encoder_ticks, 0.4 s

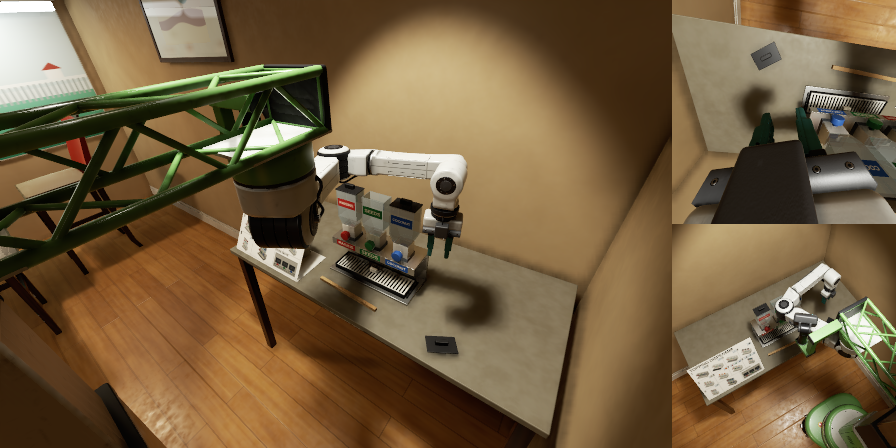R joints -30 83 90 110 -83 -92 82, 703 -174 333, 1 0 -100, -31 95 0, 34. Torso joints 591. Base. Camera 31 -394 890, 62 55 -55, 62 -78 -8
1703,2994,3071,3296,1102,996,2987,34,591,0,0,2048

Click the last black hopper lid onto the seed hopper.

1803,2934,3172,3279,1189,1076,3228,34,590,0,0,2048
